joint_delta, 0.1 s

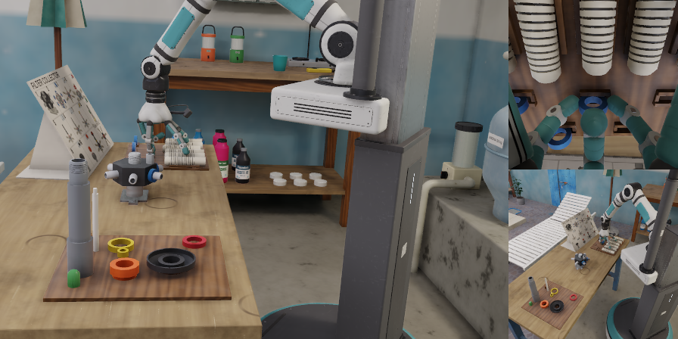R joints -8 50 95 0 35 -64, 614 83 23, 0 0 -100, 31 95 0, 93, tips 0 -119 127, 110 -36 130, 14 19 147, 13 -17 93, -23 -8 147. Torso joints 667. Base. Camera -483 1528 482, 44 -85 -27, -88 -47 6

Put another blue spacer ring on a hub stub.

R500500500500500500485t500500500i501500499m493495497r500500500l507504496 B500500500
